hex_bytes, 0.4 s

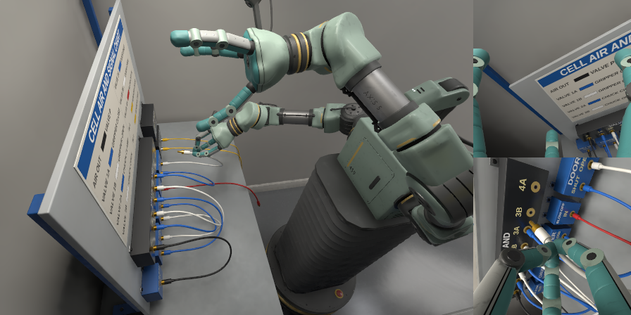R -93 624 590, -79 59 -16, 61 78 -13, 0, tips 0 0 144, 6 5 149, -7 4 149. L -54 196 348, -96 17 -21, -21 0 98, 142, tips 0 82 147, 71 -41 147, -71 -41 147. Base. Camera 1732, 6 74 67, 100 -8 0

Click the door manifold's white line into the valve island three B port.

7927D7A208307F15FA8B18008008008008008008008008008007FB7FF800800800000800800800800800800800800800800800800
